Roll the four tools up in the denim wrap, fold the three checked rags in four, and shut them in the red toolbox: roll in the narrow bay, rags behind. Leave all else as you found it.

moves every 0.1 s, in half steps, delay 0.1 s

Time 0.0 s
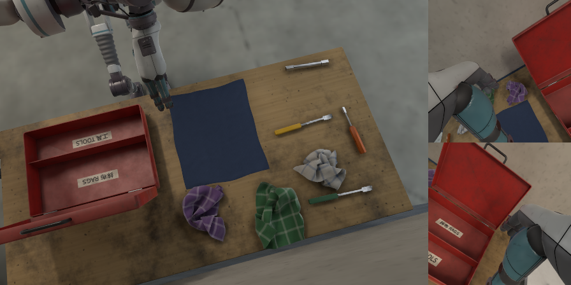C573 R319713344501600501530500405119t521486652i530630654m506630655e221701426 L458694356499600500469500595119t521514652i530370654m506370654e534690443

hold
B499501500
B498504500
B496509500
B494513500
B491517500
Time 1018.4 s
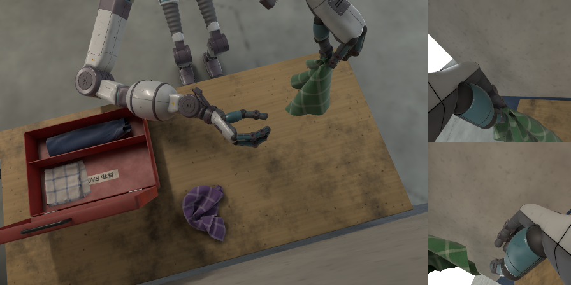C573 R534737342598484512512494401026t522535654i530581655m506581654e376780402 L567664353517598488422521559000t521453654i530436655m505439654e588683454

hold
hold
hold
hold
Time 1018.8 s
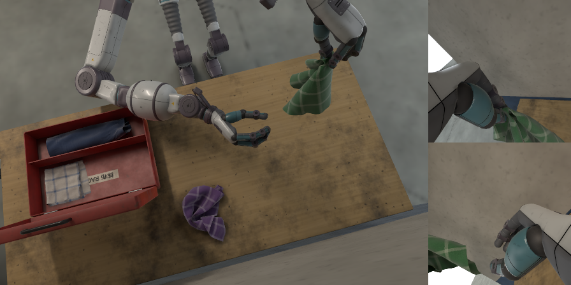C573 R534737342598484512512494401026t522535654i530581655m506581654e376780402 L567664353517598488422521559000t521453654i530436655m505439654e588683454

hold
hold
hold
hold
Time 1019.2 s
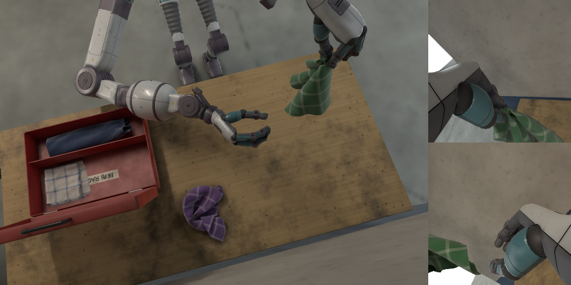C573 R534737342598484512512494401026t522535654i530581655m506581654e376780402 L567664353517598488422521559000t521453654i530436655m505439654e588683454

hold
hold
hold
hold
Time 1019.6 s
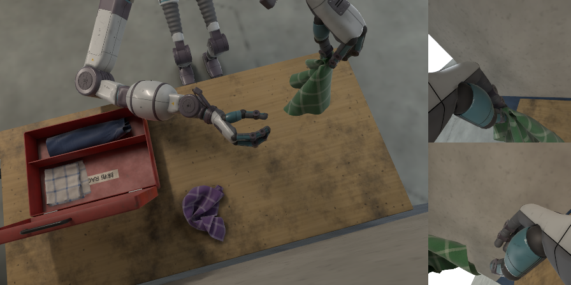C573 R534737342598484512512494401026t522535654i530581655m506581654e376780402 L567664353517598488422521559000t521453654i530436655m505439654e588683454

hold
hold
hold
hold
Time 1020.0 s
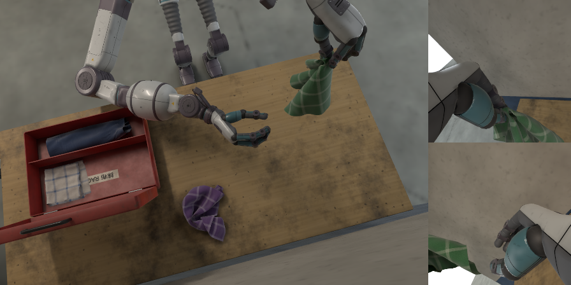C573 R534737342598484512512494401026t522535654i530581655m506581654e376780402 L567664353517598488422521559000t521453654i530436655m505439654e588683454

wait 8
R500498500 L500498500
R500488500e510514510 L501488503e499490502
R501472503e520520516 L499470504e496476502
R501456503e525512520 L499454504e492462504
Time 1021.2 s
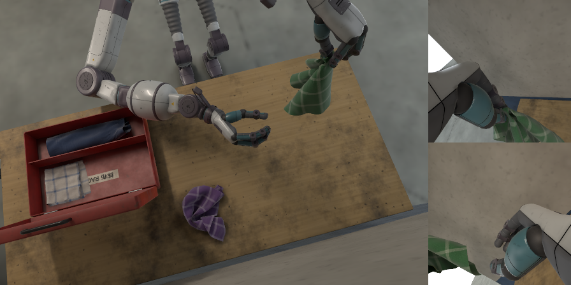C573 R534735342598484513512494401026t522535654i530581655m506581654e377780402 L567663354517598488422521559000t521453654i530436655m505439654e588683454

R499502497 L500498500e501498503
R499498497
hold
hold
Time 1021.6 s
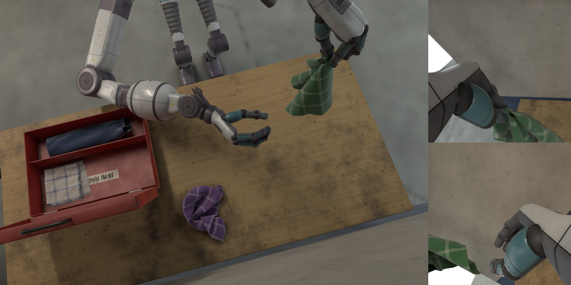C573 R534736342598484512512494401026t522535654i530581655m506581654e377780402 L567663354517598488422521559000t521453654i530436655m505439654e588682454

hold
hold
hold
hold
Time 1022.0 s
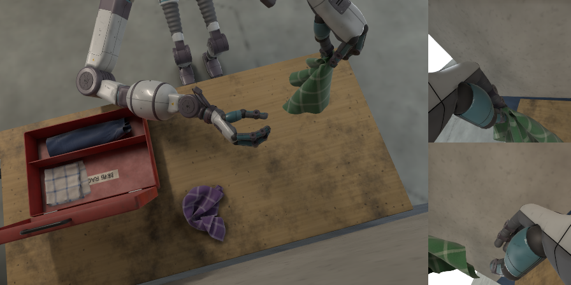C573 R534736342598484512512494401026t522535654i530581655m506581654e377780402 L567663353517598488422521559000t521453654i530436655m505439654e588682454

hold
hold
hold
hold
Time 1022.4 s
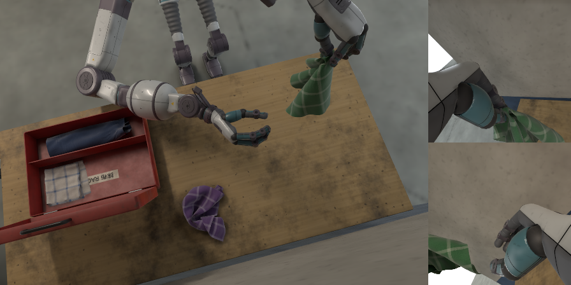C573 R534736342598484512512494401026t522535654i530581655m506581654e377780402 L567663354517598488422521559000t521453654i530436655m505439654e588682454

hold
hold
hold
hold
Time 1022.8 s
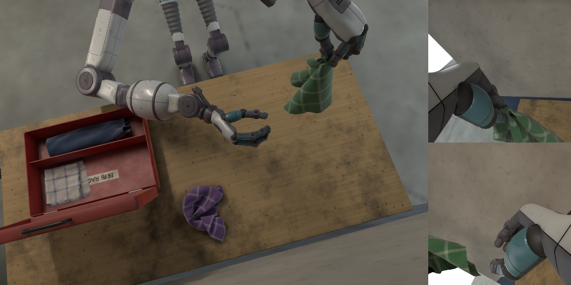C573 R534736342598484512512494401026t522535654i530581655m506581654e377780402 L567663354517598488422521559000t521453654i530436655m505439654e588682454

hold
hold
hold
hold
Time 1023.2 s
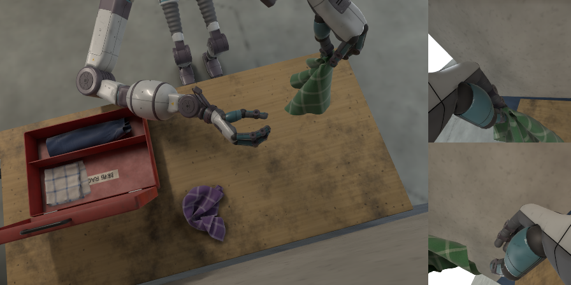C573 R534736342598484512512494401026t522535654i530581655m506581654e377780402 L567663354517598488422521559000t521453654i530436655m505439654e588682454

hold
hold
hold
hold
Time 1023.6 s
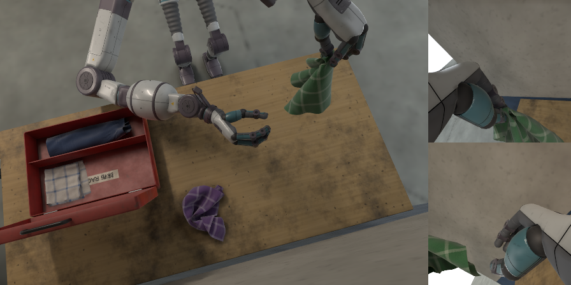C573 R534736342598484512512494401026t522535654i530581655m506581654e377780402 L567663354517598488422521559000t521453654i530436655m505439654e588682454

hold
hold
hold
hold
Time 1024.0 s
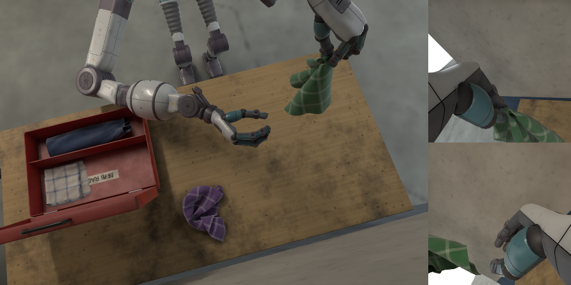C573 R534736342598484512512494401026t522535654i530581655m506581654e377780402 L567663354517598488422521559000t521453654i530436655m505439654e588682454

hold
hold
hold
hold
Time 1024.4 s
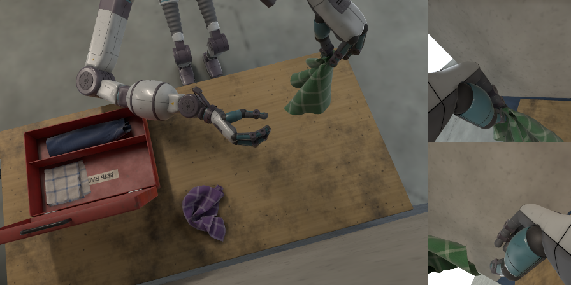C573 R534736342598484512512494401026t522535654i530581655m506581654e377780402 L567663354517598488422521559000t521453654i530436655m505439654e588682454

hold
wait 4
Re495490497
Re490476493
Re487466491
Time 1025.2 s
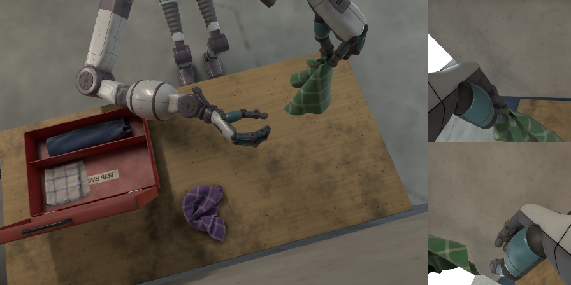C573 R534736342598484512512494401026t522535654i530581655m506581654e377780402 L567663354517598488422521559000t521453654i530436655m505439654e588682454

Re488462489
R500500500e490464490
Re492474494
hold
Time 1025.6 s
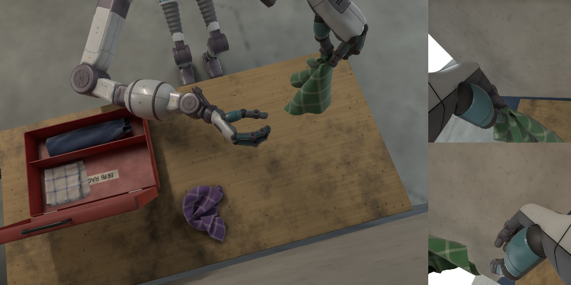C573 R534736342598484512512494401026t522535654i530581655m506581654e374772400 L567663354517598488422521559000t521453654i530436655m505439654e588682454

hold
hold
R502492501500500510500
R502484501499498519500e480410479
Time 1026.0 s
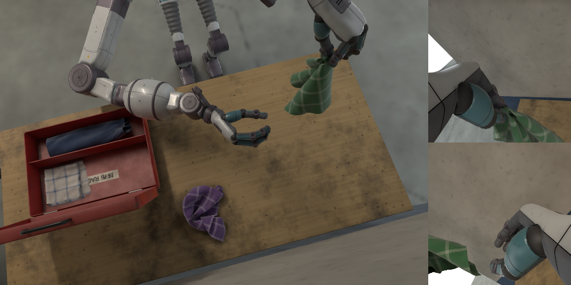C573 R534736342598484512512494401026t522535654i530581655m506581654e374771400 L567663354517598488422521559000t521453654i530436655m505439654e588682454

R502476501499498526500e477378477
R502482501501496530500e479364481
R502476501500498532500e483352486
R500480500500498532500e491350492
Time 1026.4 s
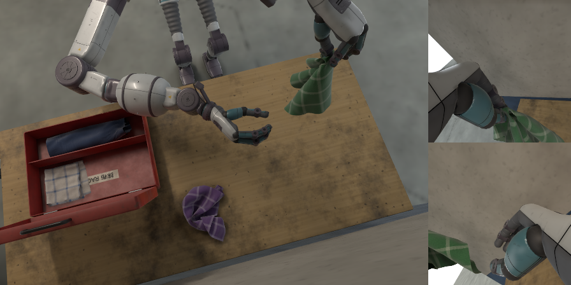C573 R535733343599499514514496401026t522535654i530581655m506581654e370751396 L567663354517598488422521559000t521453654i530436655m505439654e588682454

R502480501500498532500e499354497
R503480499500496529500e508354503
R502484501500498522500
R500492500
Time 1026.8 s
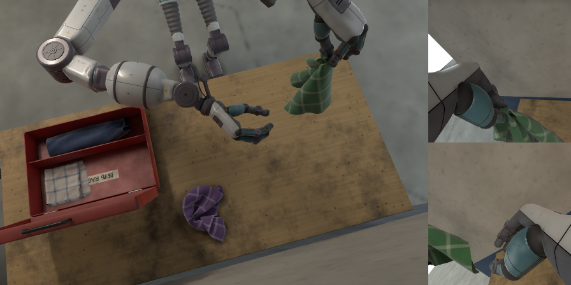C573 R535730343597519516516499401026t522535654i530581655m506581654e369724395 L567663354517598488422521559000t521453654i530436655m505439654e588682454

hold
hold
hold
hold
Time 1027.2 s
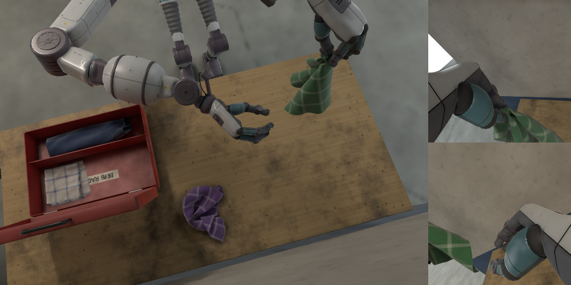C573 R535730343596524516516500401026t522535654i530581655m506581654e370716396 L567663354517598488422521559000t521453654i530436655m505439654e588682454

hold
hold
hold
hold
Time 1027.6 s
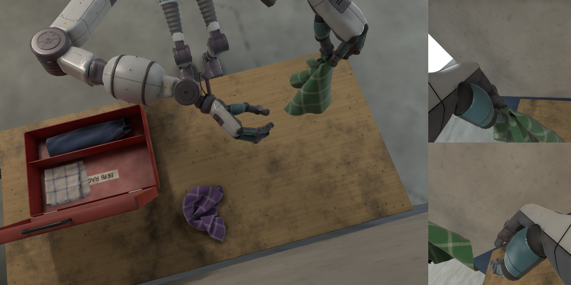C573 R535730343596524516516500401026t522535654i530581655m506581654e370716396 L567663354517598488422521559000t521453654i530436655m505439654e588682454

hold
R500496500e497504501 L499496502
R499484502e498522499 L501484503e499486502
R499470502e498532499 L499470504e496474502
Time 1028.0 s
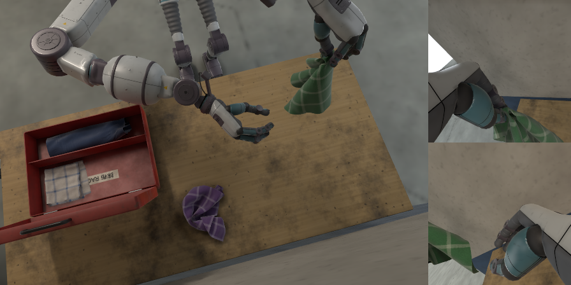C573 R535729343596524516516500401026t522535654i530581655m506581654e370716396 L567663354517598488422521559000t521453654i530436655m505439654e588682454

R499458502e500530500 L498456503e493462503
R499450502e504522501 L498448503e489456502
R500442500e506518502 L499440502498500499500e486454500
R500450500e508514503 L500448500e488462499
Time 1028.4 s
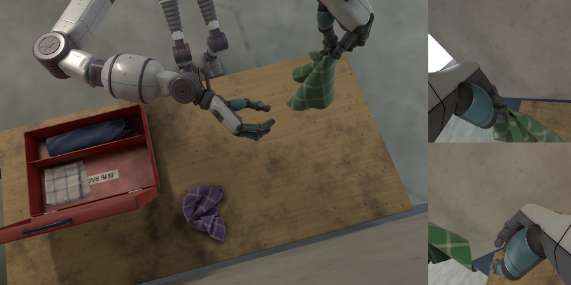C573 R535721343596524516516500401026t522535654i530581655m506581654e370721396 L567654354517598487422521559000t521453654i530436655m505439654e586675454

R500456500e508506503 L498454499e491462499
R500454500e509502504 L500456500e493460500
R500452500498500499500e509500504 L500452500e493460500
R500452500e512500504 L502450501e491458499
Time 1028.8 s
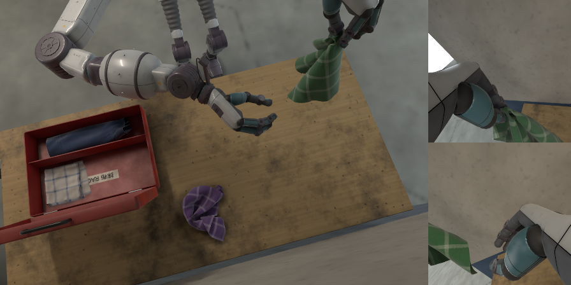C573 R535710343596524516516500401026t522535654i530581655m506581654e372722396 L566644354517598487422521559000t521453654i530436655m505439654e584666454

R500454500e514498505 L500452500e491460499
R500454500500500500500e514498505 L500454500e491460499
R501454498e515500506 L500454500e491460499
R501456498e520502506 L500454500e491460499
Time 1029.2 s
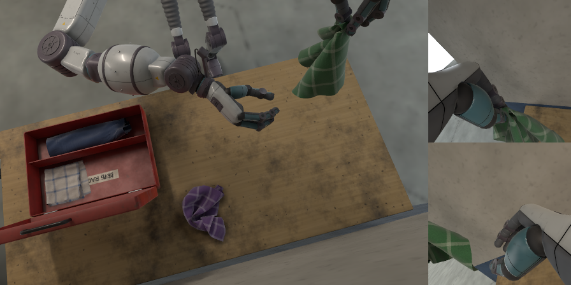C573 R535700343596524516516499401026t522535654i530581655m506581654e374721397 L567634355517598487422521559000t521453654i530436655m505439654e582658454

R502456501e522504508 L499456497e491462499
R500462500e524512511 L501460498e491464499
R500472500502500501500e525516513 L502470497e496470499
R501486498e527528514 L501484496e500480500
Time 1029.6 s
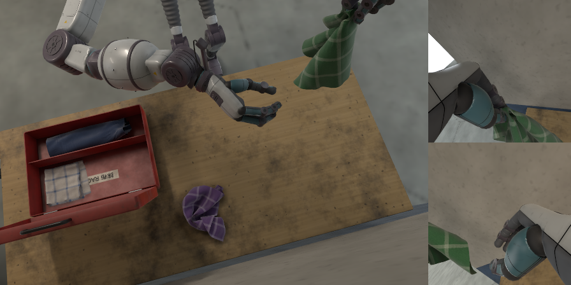C573 R535691343596524516516499401026t522535654i530581655m506581654e378722399 L567625354517598487422521559000t521453654i530436655m505439654e580650454

R501500498e526538511 L502500494502500501500
Re517532507 L501506496
R501502498 L501502498
hold
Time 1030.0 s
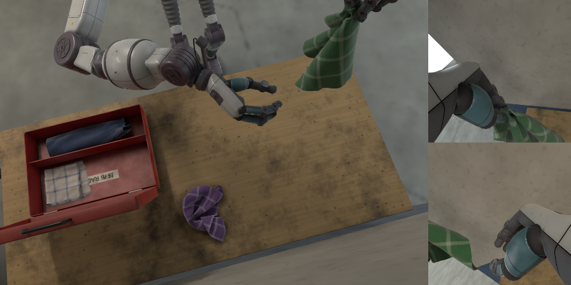C573 R535690343596525516516500401026t522535654i530581655m506581654e382728401 L567624354516598488422520559000t521453654i530436655m505439654e580648454

hold
hold
hold
hold
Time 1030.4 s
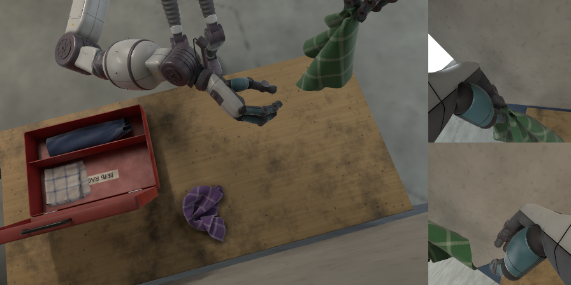C573 R535690343596524516516500401026t522535654i530581655m506581654e383728401 L567623354517598488422521559000t521453654i530436655m505439654e580648454

hold
hold
hold
hold
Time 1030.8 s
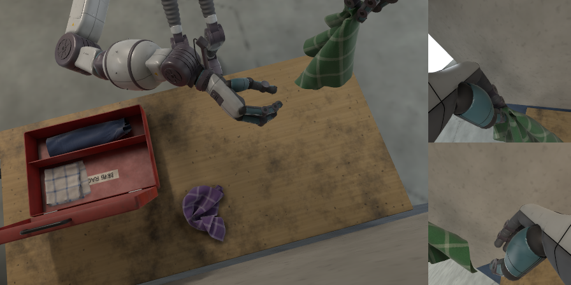C573 R535690343596524516516500401026t522535654i530581655m506581654e383728401 L567623354516598488422521559000t521453654i530436655m505439654e580648454

hold
hold
hold
hold
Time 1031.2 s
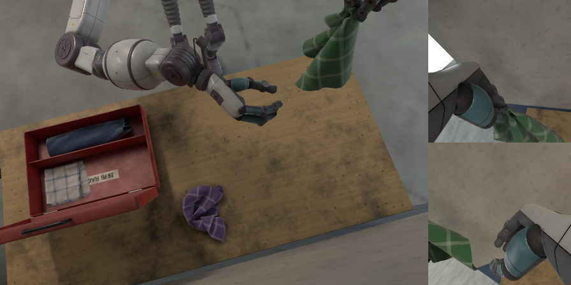C573 R535690343596524516516500401026t522535654i530581655m506581654e383728401 L567623354517598488422521559000t521453654i530436655m505439654e580648454

hold
hold
hold
hold
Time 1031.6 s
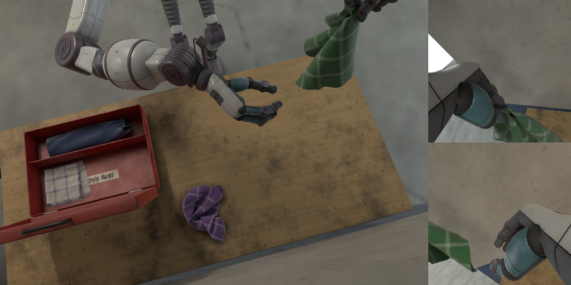C573 R535690343596524516516500401026t522535654i530581655m506581654e383728401 L567623354517598488422521559000t521453654i530436655m505439654e580648454

hold
hold
hold
hold
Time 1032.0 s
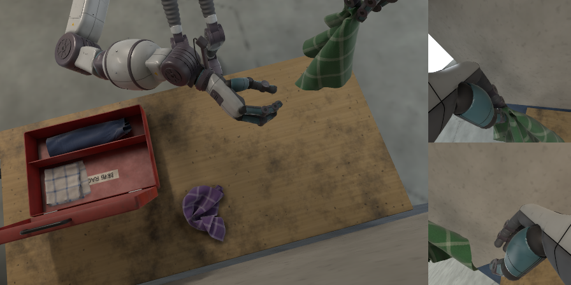C573 R535690343596524516516500401026t522535654i530581655m506581654e383728401 L567623354517598488422521559000t521453654i530436655m505439654e580648454

hold
hold
hold
hold
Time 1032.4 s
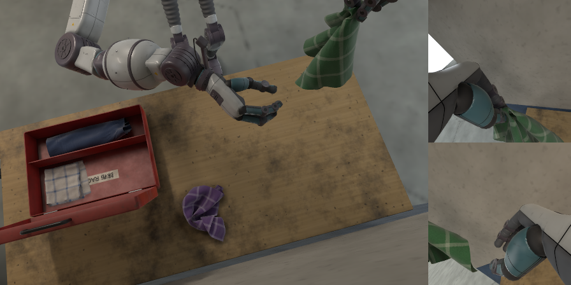C573 R535690343596524516516500401026t522535654i530581655m506581654e383728401 L567623354517598488422521559000t521453654i530436655m505439654e580648454

hold
hold
hold
hold
